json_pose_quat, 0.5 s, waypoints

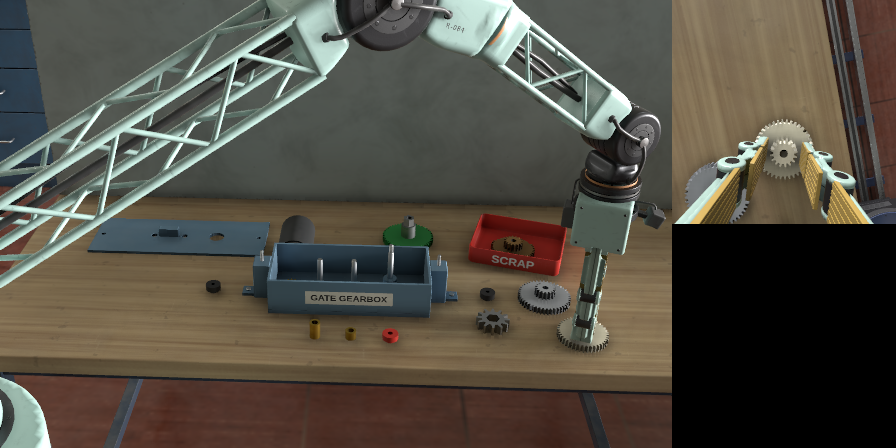R 445 -889 39, 0 0 -100, -94 33 0, 46. Base. Camera -731 -521 884, 87 3 -50, 4 -100 1
{"arm": {"position": [0.445, -0.889, 0.039], "rotation": [0.002, 0.579, -0.815, -0.001], "gripper": 0.046}, "base": [0.000, 0.000, 0.000]}

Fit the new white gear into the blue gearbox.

{"arm": {"position": [0.445, -0.888, 0.039], "gripper": 0.025}}
